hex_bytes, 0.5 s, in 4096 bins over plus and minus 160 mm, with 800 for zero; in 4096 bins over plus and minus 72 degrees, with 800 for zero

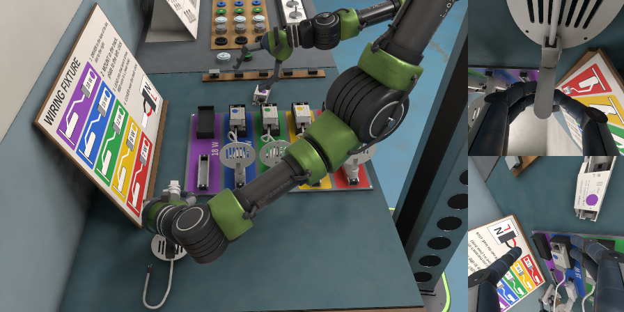R 25 652 1016, -66 74 -12, 75 63 -19, 76, tips 0 -47 145, 12 46 147, -12 46 147. L -153 687 592, -5 58 82, -100 -6 -2, 19, tips 0 17 144, 12 -20 146, -12 -20 147. Base. Camera 764, -2 69 73, 100 3 0

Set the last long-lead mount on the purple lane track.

9F49A8888560A808176588008008008008008008008008006FC8DD91753E98F930F6E800800800800800800800800800800800800
